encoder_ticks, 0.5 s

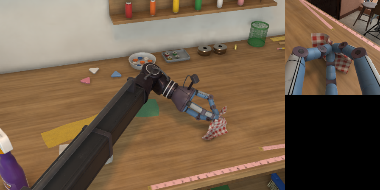R joints -5 202 200 -70 -90 -150, 906 -161 877, 7 -94 -34, -88 11 -47, 0, tips 0 -10 143, 8 2 145, -6 -2 144. Torso joints 482. Camera 84 -362 1580, 69 39 -60, 49 -87 0
1994,202,200,1253,1018,343,0,0,-10,143,8,2,145,-6,-2,144,482

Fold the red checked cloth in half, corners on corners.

1970,211,210,1309,997,354,32,0,11,128,-27,-15,113,27,-16,113,482
